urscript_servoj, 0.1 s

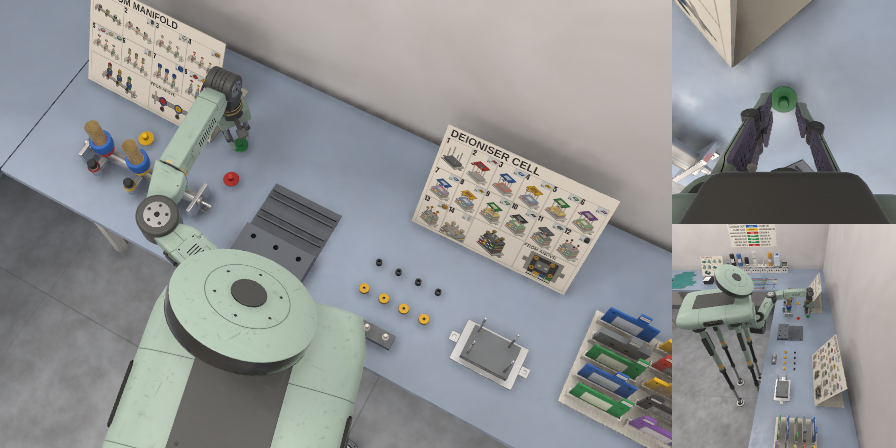R joints -70 98 88 81 82 93 129, 741 285 55, 0 0 -100, 64 -77 0, 30. Torso joints 603. Base. Camera -153 -246 1771, 38 12 -92, 25 -97 -2
servoj([-1.2192, 1.7150, 1.5329, 1.4126, 1.4337, 1.6300, 2.2508])
rq_move(190)
set_torso([0.603])
set_base([0.000, 0.000, 0.0000])

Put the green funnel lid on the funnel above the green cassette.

servoj([-1.2233, 1.6981, 1.5469, 1.4215, 1.4481, 1.6126, 2.2487])
